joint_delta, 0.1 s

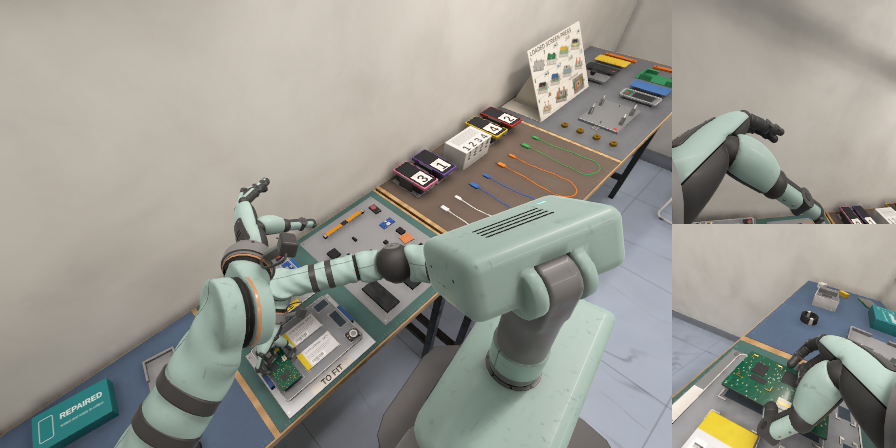R joints 70 4 -56 44 126 -81 -10, 448 137 39, -53 10 -84, 18 98 0, 32, tips 13 10 92, 13 70 92, 5 37 53. L joints 91 75 -31 127 -116 58 -86, 392 48 563, 7 -93 -37, -97 2 -24, 81, tips 13 10 103, 18 -89 104, 3 -89 105. Torso joints 264. Base. Camera 58 286 942, 48 -49 -73, -76 -64 -7

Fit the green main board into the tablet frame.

R500492503483502495485485t500511497i501489497m500500500 B500500500
